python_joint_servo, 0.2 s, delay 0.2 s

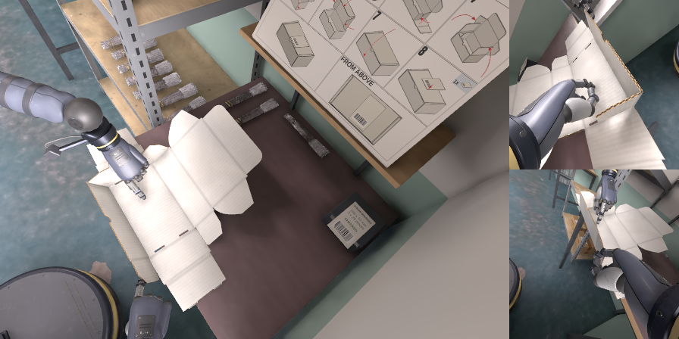R joints 11 32 0 110 69 -87 -32, 459 -228 803, -5 17 -98, 59 80 11, 0, tips 33 78 94, 29 110 122, 5 40 64, -10 37 59, -22 38 54. L joints 80 31 -93 78 98 -53 -46, 592 91 802, 13 14 -98, -10 99 13, 0, tips 33 -78 94, 29 -109 122, 5 -40 64, -10 -38 59, -22 -38 55. Torso joints 618. Base. Camera 582 -327 1528, 37 30 -88, 78 -61 13
right.servo_j([0.199, 0.561, -0.002, 1.918, 1.202, -1.524, -0.556])
right.gripper.move(0.000)
right.move_thumb(0.033, 0.078, 0.094)
right.move_index(0.029, 0.110, 0.122)
right.move_middle(0.005, 0.040, 0.064)
right.move_ring(-0.010, 0.037, 0.059)
right.move_little(-0.022, 0.038, 0.054)
left.servo_j([1.391, 0.546, -1.630, 1.369, 1.706, -0.917, -0.796])
left.gripper.move(0.000)
left.move_thumb(0.033, -0.078, 0.094)
left.move_index(0.029, -0.109, 0.122)
left.move_middle(0.005, -0.040, 0.064)
left.move_ring(-0.010, -0.038, 0.059)
left.move_little(-0.022, -0.038, 0.055)
torso.move(0.618)
base.move(0.000, 0.000, 0.000)

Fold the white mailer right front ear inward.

right.servo_j([0.581, 0.482, -0.205, 1.507, 1.274, -1.655, -0.717])
left.servo_j([1.393, 0.503, -1.679, 1.337, 1.649, -0.926, -0.743])
left.move_index(0.026, -0.113, 0.120)
torso.move(0.616)
